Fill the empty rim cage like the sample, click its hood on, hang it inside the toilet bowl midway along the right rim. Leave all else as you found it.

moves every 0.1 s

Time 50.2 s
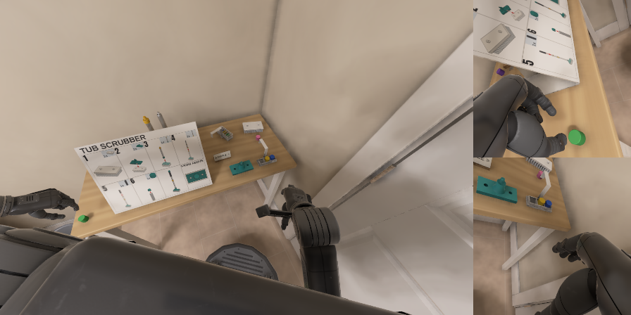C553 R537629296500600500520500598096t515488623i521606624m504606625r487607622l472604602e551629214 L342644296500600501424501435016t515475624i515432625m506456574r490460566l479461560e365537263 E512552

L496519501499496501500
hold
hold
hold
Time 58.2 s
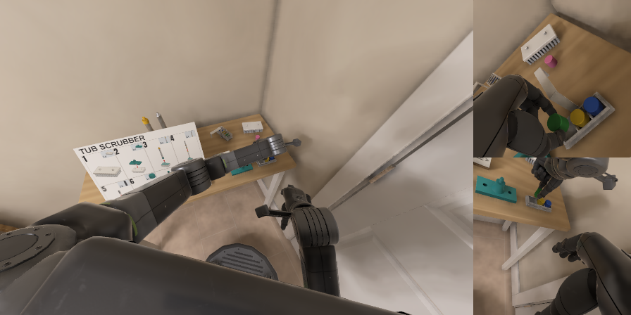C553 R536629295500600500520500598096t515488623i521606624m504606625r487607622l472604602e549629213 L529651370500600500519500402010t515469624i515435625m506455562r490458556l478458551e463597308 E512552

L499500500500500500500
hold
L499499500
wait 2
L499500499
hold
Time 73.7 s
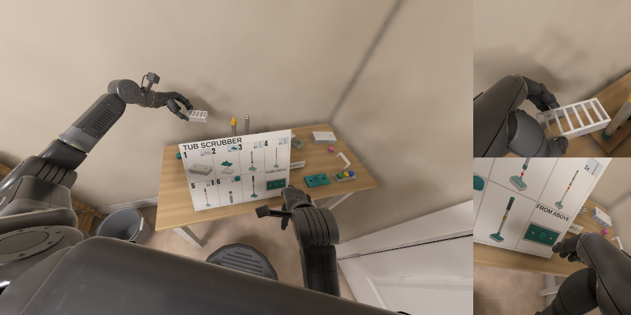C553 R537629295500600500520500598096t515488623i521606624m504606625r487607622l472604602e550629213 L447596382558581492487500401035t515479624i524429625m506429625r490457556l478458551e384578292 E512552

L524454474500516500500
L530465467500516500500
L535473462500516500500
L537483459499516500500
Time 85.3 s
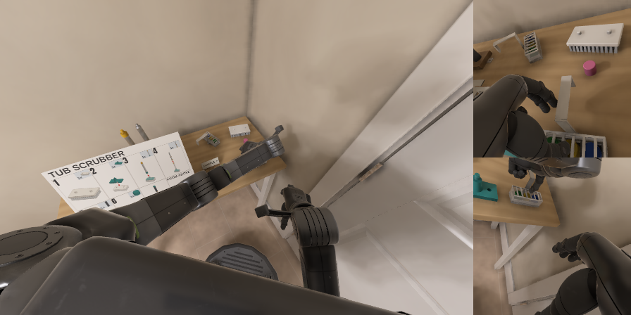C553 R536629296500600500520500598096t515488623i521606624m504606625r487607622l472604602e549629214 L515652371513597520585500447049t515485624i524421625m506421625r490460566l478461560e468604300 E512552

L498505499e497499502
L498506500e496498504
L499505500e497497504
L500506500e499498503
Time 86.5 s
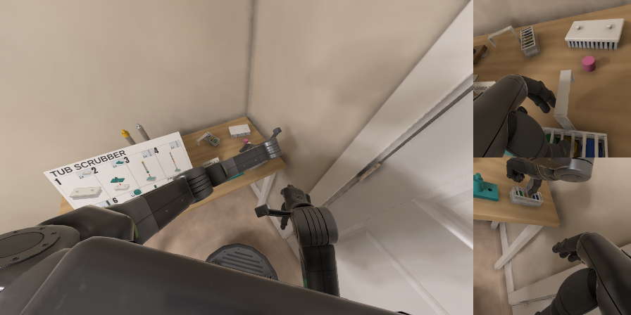C552 R536629296500600500520500598096t515488623i521606624m504606625r487607622l472604602e550629215 L516655373516596521584497446049t516484624i524421625m506421625r490460566l478461560e465602305 E512552

L499523500e507499499
L501502503500500500500e499501500
Lt498503502
Lt497503502
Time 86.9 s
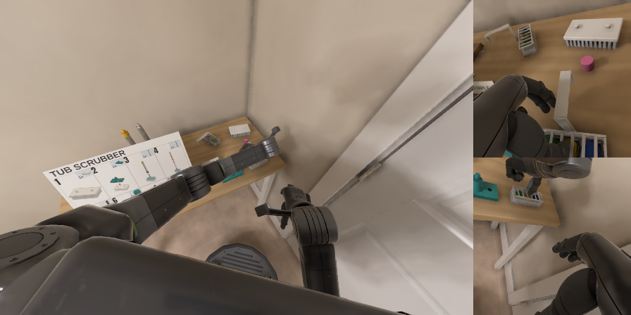C553 R536629296500600500520500598096t515488623i521606624m504606625r487607622l472604602e550629215 L516655373519596521584495446050t515486624i524421625m506421625r490460566l478461560e463601305 E512552

hold
Lt499501500
hold
hold
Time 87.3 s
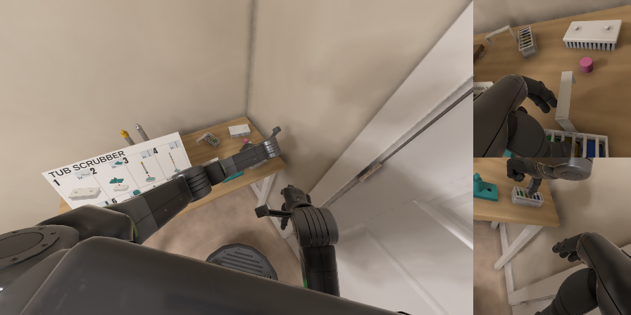C553 R536629296500600500520500598096t515488623i521606624m504606625r487607622l472604602e549629214 L516655372518596521584496446050t516486625i524421625m506421625r490460566l478461560e464601305 E512552

L500498499
L500490499e497493507
L500484500t499501499e495491510
L499481500t501499499
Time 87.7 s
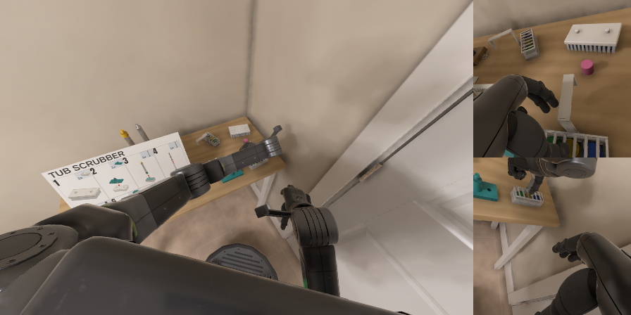C553 R536629296500600500520500598096t515488623i521606624m504606625r487607622l472604602e549629213 L516652372517596521584497446051t513487625i524421625m506421625r490460566l478461560e462600306 E512552

L499488499
L500493500
hold
L500499500
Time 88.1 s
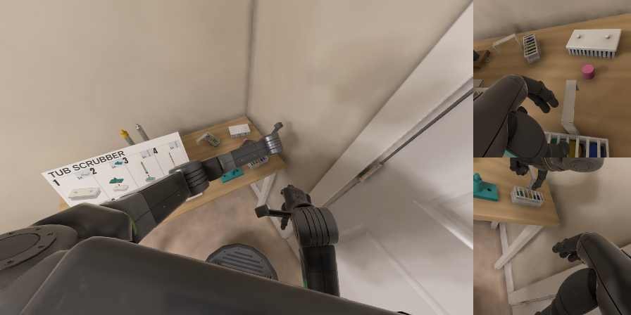C553 R536629296500600500520500598096t515488623i521606624m504606625r487607622l472604602e549629214 L516648372517596521584497446050t514486624i524421625m506421625r490460566l478461560e462599307 E512552

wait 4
L499499500
hold
hold
L499498499499501501500i500499500
L500487500497506503500t501506500i500494500m500494500
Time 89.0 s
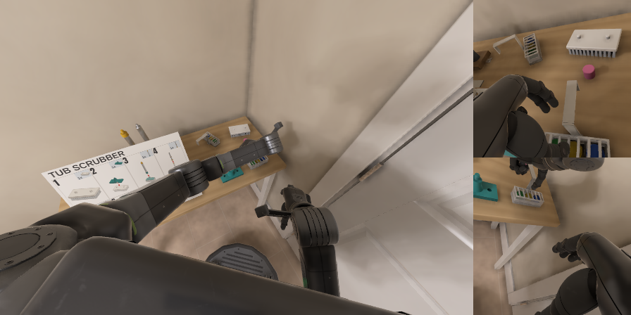C553 R536629296500600500520500598096t515488623i521606624m504606625r487607622l472604602e549629214 L515648371516597520584497445050t514486624i524420625m506421625r490460566l478461560e461599307 E512552

L500474503495511505500t501512500i500488500m500488500
L500466506494514507500t500516500i500484500m500484500
L501467509494515508500t500512500m500488500
L501479516493515508500
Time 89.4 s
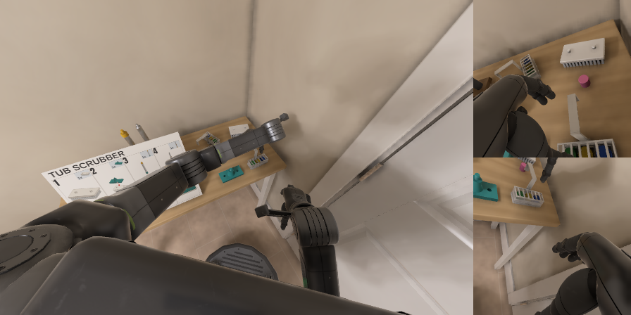C553 R536629296500600500520500598096t515488623i521606624m504606625r487607622l472604602e549629214 L516636374509599510572500430084t515502624i524404626m506404626r490460566l478461560e460593312 E512552

L500493523493514508500
L500509520494514507500
L500519512495513507500
L500517505497508504500
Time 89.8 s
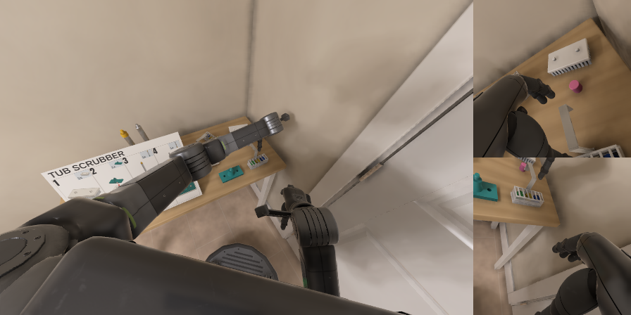C553 R536629295500600500520500598096t515488623i521606624m504606625r487607622l472604602e549629213 L515640380500600500558500418085t515503624i524403625m506403626r490460566l478461560e464588314 E512552

L500507501
L500500499500501500500
hold
hold
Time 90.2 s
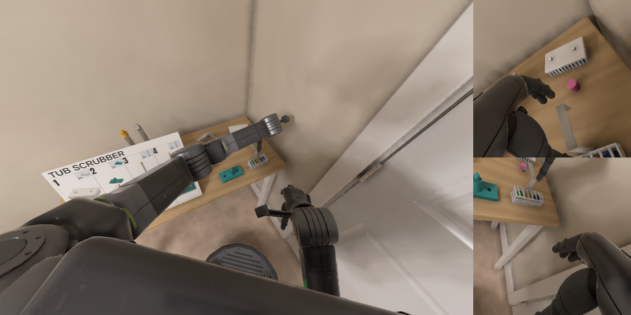C553 R536629296500600500520500598096t515488623i521606624m504606625r487607622l472604602e549629214 L515641381500600500556500417085t515504624i524403625m506403626r490460566l478461560e465588314 E512552

L500507500e499496502
L500514500e500496501
L499516500e501497501
L500513499e501499499
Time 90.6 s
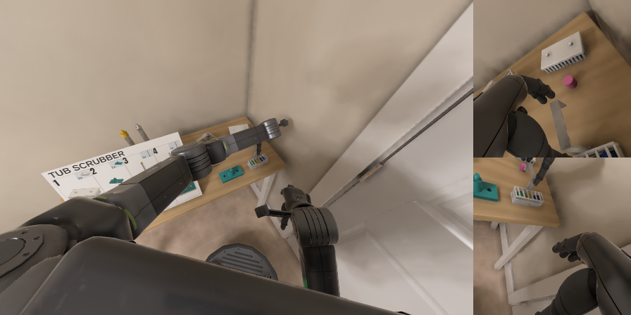C553 R536629296500600500520500598096t515488623i521606624m504606625r487607622l472604602e549629213 L515646381500600499556500417085t515504624i524403625m506403626r490460566l478461560e465587314 E512552

L500509500e501499500
L500506500e500497500
hold
hold
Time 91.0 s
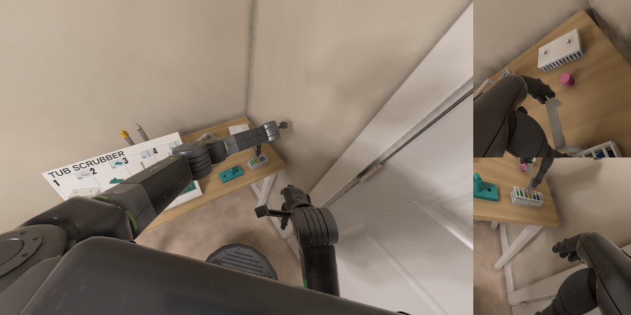C553 R536629296500600500520500598096t515488623i521606624m504606625r487607622l472604602e549629214 L515648381500600500556500417085t515504624i524403625m506403626r490460566l478461560e466586314 E512552

hold
Lt500496500i500503500m500502500
Lt500491500i500508500m500508500
Lt500487500i500512500m500512500
Lt500494500i500510500m500511500
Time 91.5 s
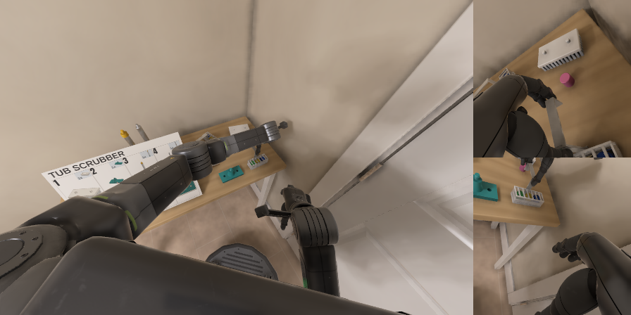C553 R536629296500600500520500598096t515488623i521606624m504606625r487607622l472604602e549629213 L515648381500600500556500417067t515494624i524412625m506413626r490460566l478461560e466586314 E512552

Lt499500500i500499500m500505500
Lt500496500i500501500m500500499
Lt501487500i499505500m500503499r500500498l500499498
L499499499501500500500t501480499i499510500m500507499r500500497l501500497
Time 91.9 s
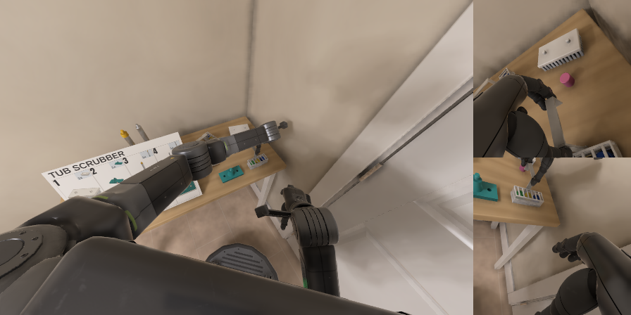C553 R536629296500600500520500598096t515488623i521606624m504606625r487607622l472604602e549629213 L515648381500600500556500417063t515492624i524411625m506417625r490460565l478461559e466586314 E512552

L499497499t501480499i499512500m500508499r500500497l501499497
L499483499500501500500t501480498i499516499m500507499r500500497l501499497
L500467499500504500500t502481498i499518499m500505499r500500497
L499454497500510500500i498519499r500500497l500500498
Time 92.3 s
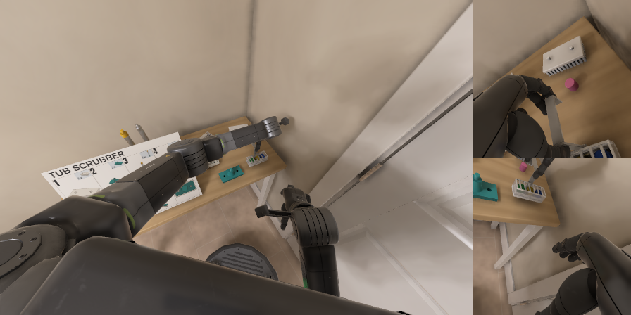C553 R536629295500600500520500598096t515488623i521606624m504606625r487607622l472604602e549629213 L515640380500600500553501415057t514490624i525410625m506426623r490460561l479460555e462585316 E512552

L496451492500516500500t503483498i498516500m500501500r500500497l500500498
L492451484500519500500t503486499i498514500m500498501l500500498e459488512
L488456474499520499500t503489499i498513500m500497501r500499498l500499498e455490509
L485467464499520500500t502491500i499512500m500496501r500499498l500499498e454495504
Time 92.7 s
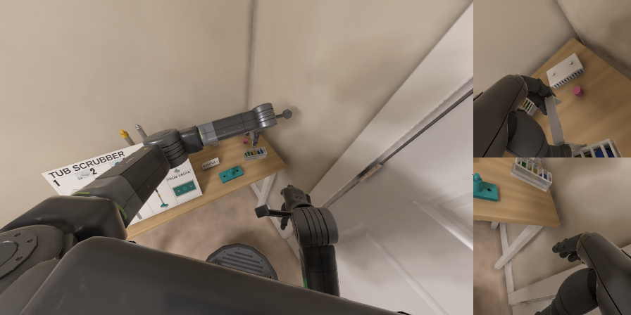C553 R536629296500600500520500598096t515488623i521606624m504606625r487607622l472604602e549629213 L512622373500600501530501405058t515490624i524410625m506424624r490459558l479459552e447581320 E512552

L482479457499520500500t502492499i499511500e454501499
L480490452499520500500t501490499i499513500r499499499l500499499e454504495
L480497452499520500500t501486499i499515500m500501500e456505492
L480503452499520500500t501485499m500502499r500498499e458506489
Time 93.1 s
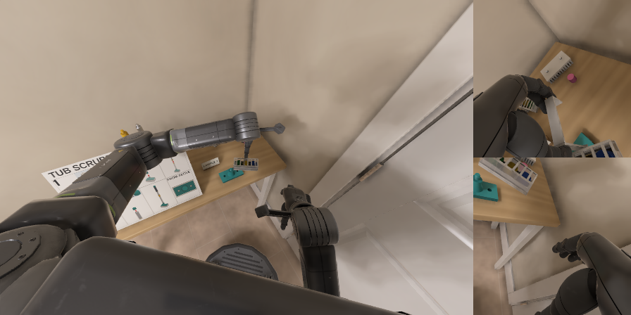C553 R536629296500600500520500598096t515488623i521606624m504606625r487607622l472604602e550629213 L504618354500600501502501400059t515491624i524411625m506423625r490458556l478458551e429582319 E512552

L482509454499519500500e461506487
L486516463499517500500t502485499i498512500
L491520474499514500500
L496515487499508500500t503487500m500499501
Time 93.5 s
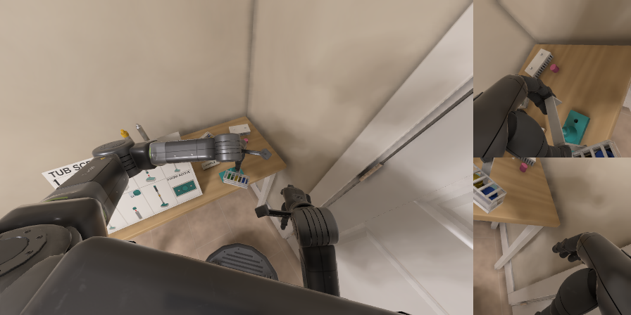C553 R536629296500600500520500598096t515488623i521606624m504606625r487607622l472604602e550629214 L499624342500600501482501402059t515491624i524411625m506424624r490457556l478458551e416585314 E512552

L499506496
R501500500
L501499500499500500500t501484499i499515500m500501500
Lt501480498i499517500m500503499
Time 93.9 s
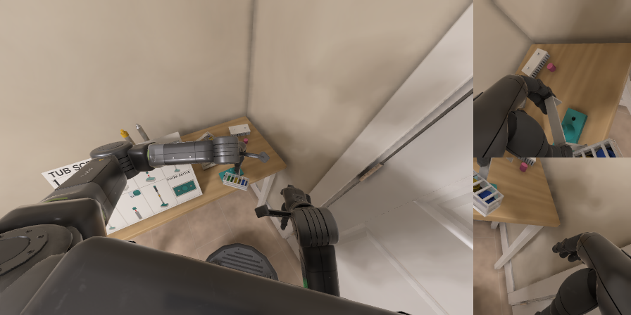C553 R536629295500600500520500598096t515488623i521606624m504606625r487607622l472604602e550629213 L499626341500600500479500402059t516491625i524411625m506423625r490457556l478458551e414585313 E512552

Lt501479497i499517499m500503499
E507493
Li498518499 E528475
E551454
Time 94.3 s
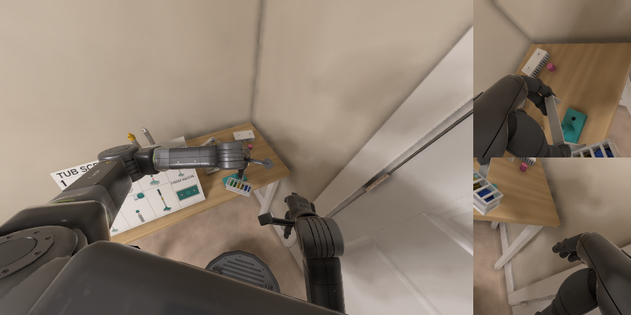C550 R540630292500600500526500596096t515488623i521606624m504606625r487607622l472604602e549630209 L506627339501600500474500404056t514489624i524410625m506426624r490457556l478458551e420586317 E516549

E563445
E552454
hold
Lt503482498i499519499
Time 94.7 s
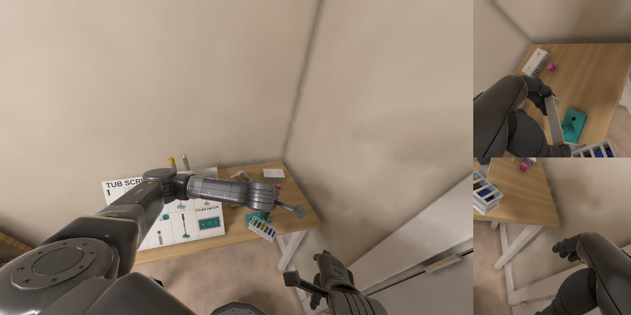C539 R552634279500600500545500589096t515488623i521606624m504606625r487607622l472604602e544635197 L528631333501600500455500411056t514489624i524410625m506426624r490457556l478458551e439590328 E527538

hold
hold
hold
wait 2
Lt503487499i498514500m500498500 B498500504
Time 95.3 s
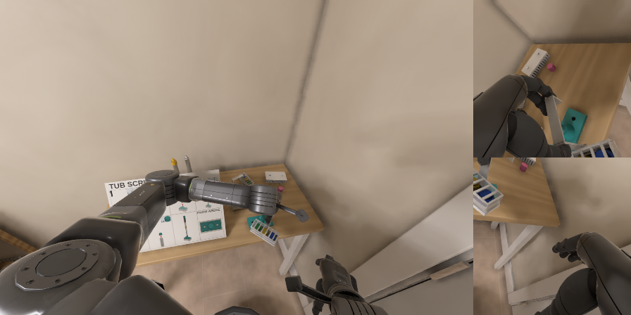C539 R553634279500600500546500589096t515488623i521606624m504606625r487607622l472604602e543635196 L529631332501600500454500411057t515490624i524410625m506426624r490457556l478458551e440591328 E528538

Lt503491500i498512500m500496501 B493499514
Lt502493500i498511500m500495501 B486498528
Lt501494500i499510500m500496501 B479497542
Lt500489499i499513500m500499500 B473495553
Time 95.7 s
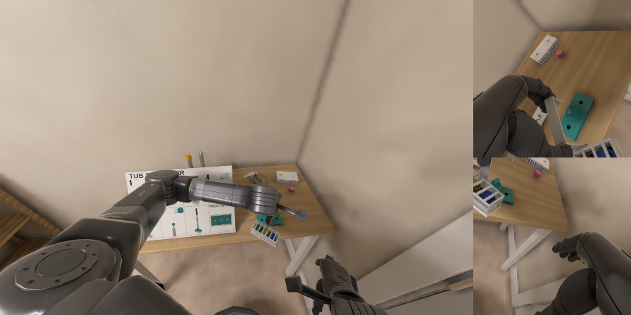C539 R552634278500600500546500589096t515488623i521606624m504606625r487607622l472604602e543635196 L529631332500600500454500411061t516492625i523411625m506421625r490457556l478458551e442590330 E528538

Lt501482498i499516500m500504499r499500501 B469494561
Lt501478498i499517500m500506499r499500500 B465494568
B463493572
Lt502481498i499516500 B463493573
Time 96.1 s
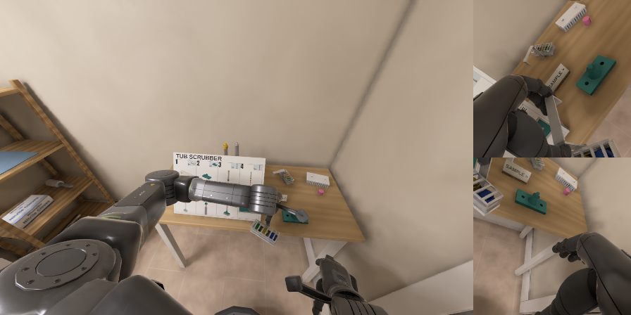C539 R553634279500600500546500589096t515488623i521606624m504606625r487607622l472604602e544635196 L529631332501600500454500411057t515490625i524410625m506426624r489457556l478458551e440590328 E528538

Lt502486499i499515500m500499500 B465493571
Lt502489499i499514500m500497500 B466493569
Lt502491500i498513500m500496501 B470494560
Lt502492500i498512500 B474495551
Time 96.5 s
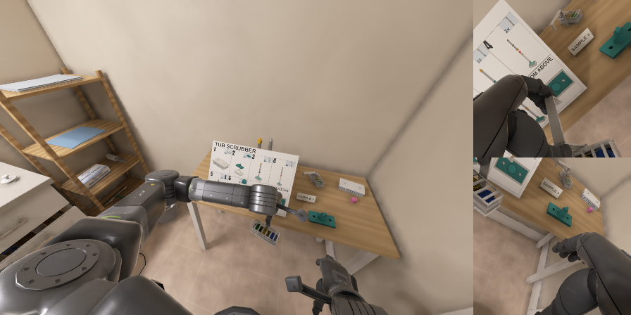C539 R553634279500600500546500589096t515488623i521606624m504606625r487607622l472604602e544635197 L529631333501600500454500411059t515491625i524410625m506423625r489457556l478458551e443591331 E528538

Lt502489499i498514499m500499500 B481497539
Lt502481498i499516499m500503499 B487498526
Lt502478497i499517499m500505499 B493499513
B499500506
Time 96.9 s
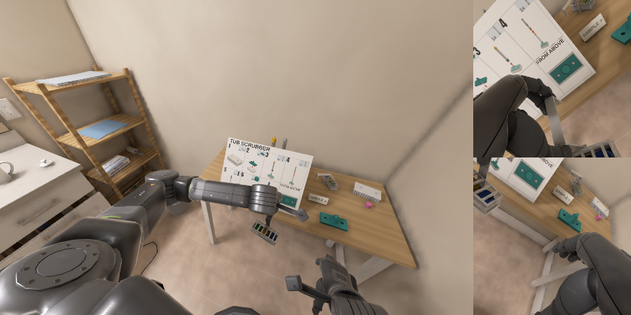C538 R553634279500600500546500589096t515488623i521606624m504606625r487607622l472604602e544635197 L529631333501600500454500411057t515491624i524411625m506426624r489457556l478458551e441591329 E528538

Lt502482498i499514500m500501500 B500502509
Lt502487499i499513500m500497500 B499503518
Lt501492500i499511500m500495501 B498505527
Lt501494500i499510500m500495501 B497506536
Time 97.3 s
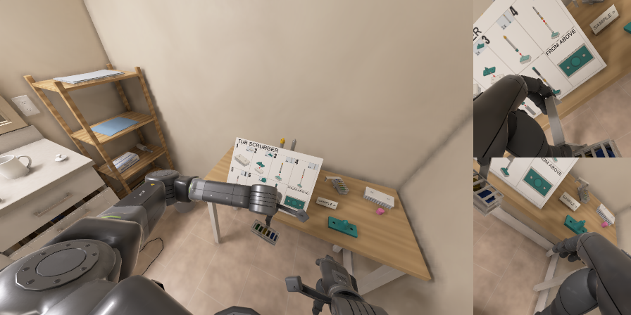C539 R553634279500600500546500589096t515488623i521606624m504606625r487607622l472604602e543635196 L529631332500600500454500411059t515491624i524410625m506423624r489457556l478458551e442591329 E528538

Lm500496501r500500501 B496507544
Lt501490499i499512500m500499500l501501501 B495508551
Lt502483499i499515500m500503499 B495510558
Lt502478498i499517500m500506499 B495511563
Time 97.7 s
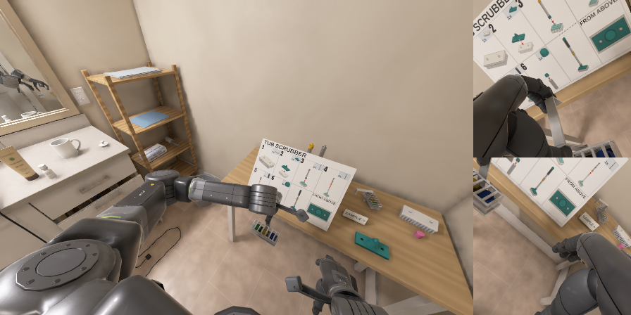C539 R553634279500600500546500589096t515488623i521606624m504606625r487607622l472604602e543635195 L529631332500600500454500411059t515491624i524411625m506423624r490457557l479459552e443591330 E528538

Lr500500499l500499499 B495511568
Lt502481498i498516500m500502500 B494512573
Lt502485499i498515500m500499500r500499499 B493513577
Lt502488499i498514500m500497500 B493513579
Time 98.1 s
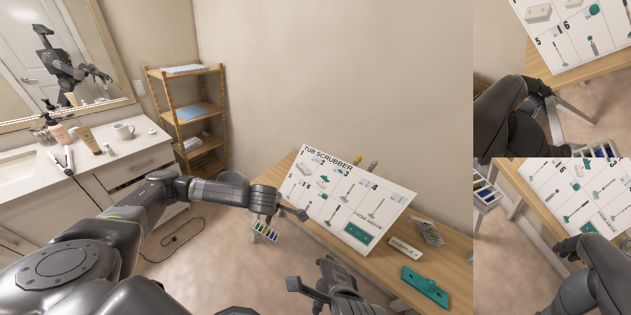C539 R553634279500600500546500589096t515488623i521606624m504606625r487607622l472604602e543635195 L529631332500600500454500411057t515490625i524410625m506425624r490457556l478458551e444591330 E528538

Lt502491500i499513500m500497501 B493513581
Lm500497501 B493513581
Lt502488499i499515500m500499500 B493513582
Lt502483498i498516499m500502499 B493513580
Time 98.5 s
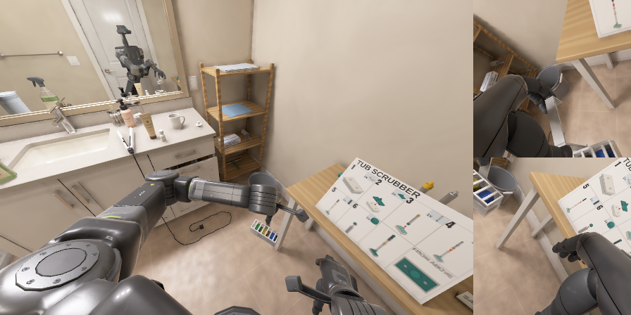C539 R553634279500600500546500589096t515488623i521606624m504606625r487607622l472604602e543635196 L529631332501600500454500411060t515491625i524411625m506423625r490457556l478458551e440591328 E528538

Lt502479497i498517499m500504499 B493513577
B493512574
Lt502482498i499515500m500501500 B494511570
Lt502487499i499514500m500498500 B495511564
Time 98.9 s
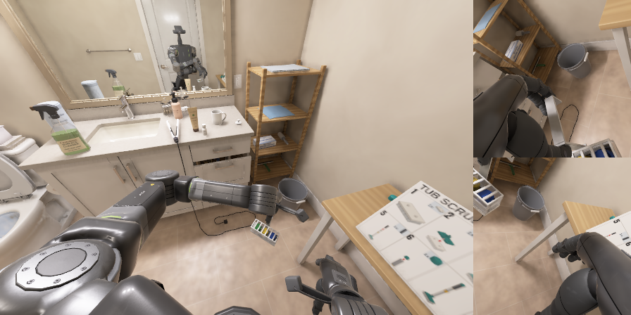C539 R553634279500600500546500589096t515488623i521606624m504606625r487607622l472604602e544635195 L529631332501600500454500411057t515490624i524410625m506426624r490457556l478458551e444591330 E528538

Lt501491500i499512500m500496501 B495510558
Lt501494500i499511500m500495501 B496508552
B496507546
Lt502488499i499513500m500501500 B497506539
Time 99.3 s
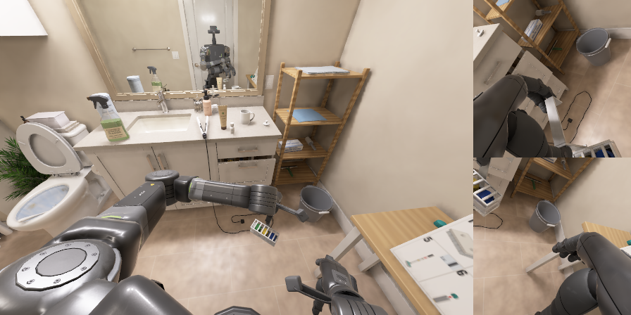C539 R553634279500600500546500589096t515488623i521606624m504606625r487607622l472604602e543635196 L529631332501600500454500411061t515492624i524411625m506421625r490457556l478458551e442591329 E528538

Lt502481498i498516500m500505499r500501500l500501501 B498505530
Lt502478497i498517499m500506498 B499504520
Lt502480498i499516500m500503499l501500500 B499502512
Lt502483498i499515499m500500501r500499499 B500501505
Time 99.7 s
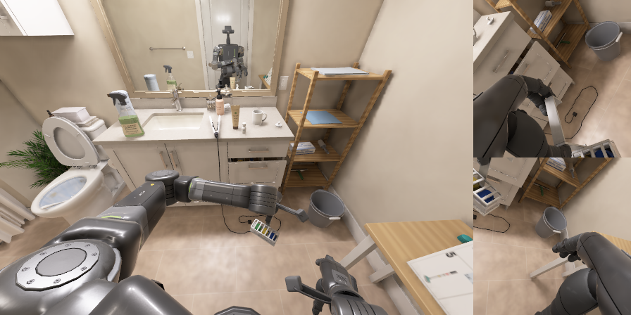C539 R553634279500600500546500589096t515488623i521606624m504606625r487607622l472604602e544635196 L529631332501600500454500411057t515490624i524410625m506426623r490458556l478459551e441591328 E528538

Lt502488499i499513500m500497501l500499499 B501501506
Lt502492500i498511500m500496501 B502501513
Lt502494500i499510500m500495500 B503501522
Lt501494500r500501501l501501501 B504502531
